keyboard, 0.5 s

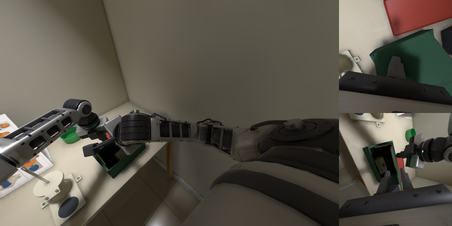R -194 338 258, -57 71 42, -57 -71 42, 26. L -305 444 334, 2 99 12, 94 -6 33, 0. Base. Head -38 40. Camera 578, 0 64 77, 100 0 0

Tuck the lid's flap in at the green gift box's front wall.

R> a18 f20 w14 i1 j1 L> z4
